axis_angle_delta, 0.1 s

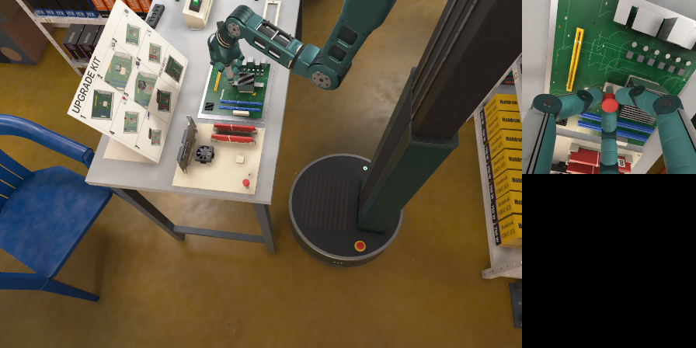R 470 -137 67, 1 0 -100, -98 18 -1, 19, tips 0 -18 152, 15 9 152, -16 9 151. Base. Camera 158 593 968, 15 -39 -91, -98 -18 -9

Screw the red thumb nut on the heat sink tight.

position: -0.1 0.0 0.0; rotation: -0.01 0.04 1.00 11.0; gripper: 1.8; thumb: 0.0 0.0 0.0; index: -0.1 0.0 -0.1; middle: 0.0 0.0 0.0
base: 0.0 0.0 0.0
